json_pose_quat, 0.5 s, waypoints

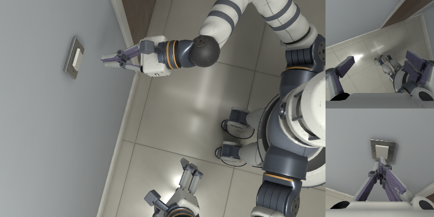R 553 -12 1206, 91 23 -34, 24 -97 0, 0. L 335 236 1131, 18 -40 -90, -39 -87 30, 120. Camera 375 171 1985, 4 -13 -99, -97 -24 0
{"right": {"position": [0.553, -0.012, 1.206], "rotation": [0.071, -0.813, -0.101, -0.569], "gripper": 0.000}, "left": {"position": [0.335, 0.236, 1.131], "rotation": [0.183, 0.958, -0.176, 0.130], "gripper": 0.120}}

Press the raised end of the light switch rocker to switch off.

{"right": {"position": [0.575, -0.005, 1.201], "rotation": [0.071, -0.812, -0.101, -0.570]}}
